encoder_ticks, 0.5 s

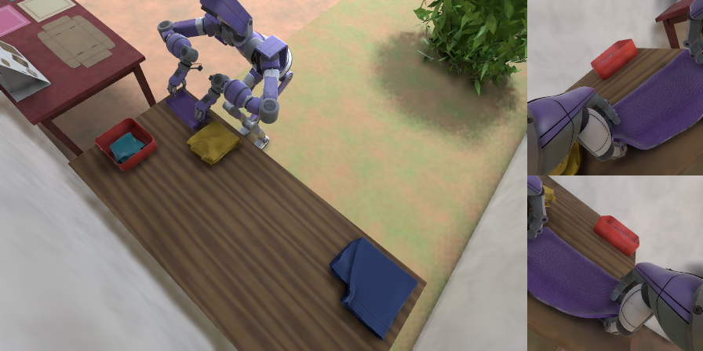R joints 109 49 -73 136 40 -92 77, 496 -107 28, 13 1 -99, 99 5 13, 32, tips 15 23 124, 21 70 125, 4 70 125, -13 71 122. L joints 121 49 -86 136 43 -86 83, 499 101 28, 14 -1 -99, -99 7 -14, 32, tips 15 -23 124, 21 -70 125, 4 -71 125, -12 -70 122. Torso joints 249. Base. Camera 977 944 1196, -35 -28 -89, -70 71 6
3290,2604,1220,3601,2505,1000,2923,32,15,23,124,21,70,125,4,70,125,-13,71,122,3428,2609,1070,3591,2533,1065,2987,32,15,-23,124,21,-70,125,4,-71,125,-12,-70,122,249,0,0,2048

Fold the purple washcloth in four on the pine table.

3288,2604,1228,3639,2534,961,2944,32,15,23,124,21,70,125,4,71,126,-13,71,122,3427,2614,1081,3631,2563,1033,3005,32,15,-23,124,21,-70,125,4,-70,125,-12,-70,122,249,0,0,2048
